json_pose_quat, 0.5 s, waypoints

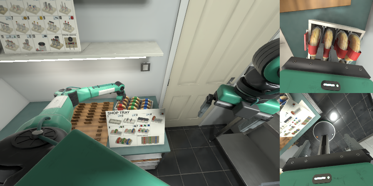R 403 -131 524, 0 0 -100, 0 -100 0, 110. L 616 471 90, -1 0 -100, 97 26 -1, 17. Base. Head 26 43. Camera 131 38 809, 65 32 -68, 44 -90 0
{"right": {"position": [0.403, -0.131, 0.524], "rotation": [0.000, 1.000, 0.000, -0.001], "gripper": 0.110}, "left": {"position": [0.616, 0.471, 0.090], "rotation": [0.002, -0.609, -0.793, 0.003], "gripper": 0.017}, "base": [0.000, 0.000, 0.000], "head": [0.455, 0.750]}

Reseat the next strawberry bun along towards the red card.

{"left": {"position": [0.620, 0.474, 0.089], "rotation": [0.002, -0.609, -0.793, 0.004], "gripper": 0.032}, "head": [0.453, 0.749]}
